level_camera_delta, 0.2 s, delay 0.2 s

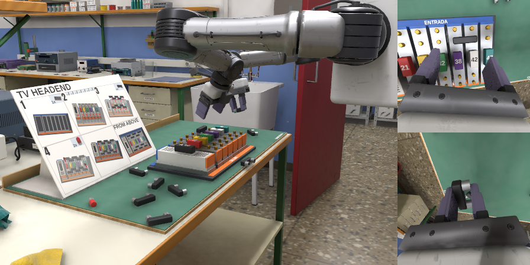R 149 281 1456, 21 96 -18, -88 26 41, 25. L 35 254 1276, -31 88 36, 67 -7 74, 75. Base. Camera 417, 0 25 97, 100 1 0

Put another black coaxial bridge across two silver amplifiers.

R447463424493530487490 L517479483519512520500 B500500500
